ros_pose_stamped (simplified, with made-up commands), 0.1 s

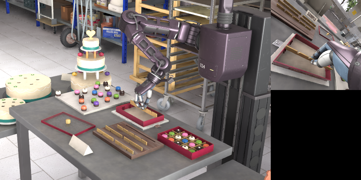R 398 -76 45, 3 2 -100, 100 -8 2, 0, tips 12 31 105, 19 42 105, 6 45 105, -8 34 54, -18 33 49. Base. Camera 1372 1408 828, -49 -79 -37, -85 52 3
pose: {position: {x: 0.3983, y: -0.0765, z: 0.0446}, orientation: {x: 0.734, y: 0.679, z: 0.016, w: 0.001}}
gripper: {position: 0.0003}
thumb: {thumb_x: 0.0121, thumb_y: 0.0308, thumb_z: 0.1047}
index: {index_x: 0.0194, index_y: 0.0422, index_z: 0.1055}
middle: {middle_x: 0.0056, middle_y: 0.0453, middle_z: 0.1052}
ring: {ring_x: -0.0083, ring_y: 0.0337, ring_z: 0.0536}
little: {little_x: -0.0183, little_y: 0.0326, little_z: 0.0486}
base: {forward: 0.0000, left: 0.0000, turn_left: 0.000}

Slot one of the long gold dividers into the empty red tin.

pose: {position: {x: 0.3982, y: -0.0768, z: 0.0428}, orientation: {x: 0.734, y: 0.679, z: 0.016, w: 0.001}}
gripper: {position: 0.0005}
thumb: {thumb_x: 0.0135, thumb_y: 0.0340, thumb_z: 0.1038}
index: {index_x: 0.0199, index_y: 0.0437, index_z: 0.1052}
middle: {middle_x: 0.0055, middle_y: 0.0441, middle_z: 0.1047}
ring: {ring_x: -0.0083, ring_y: 0.0338, ring_z: 0.0535}
little: {little_x: -0.0180, little_y: 0.0326, little_z: 0.0492}
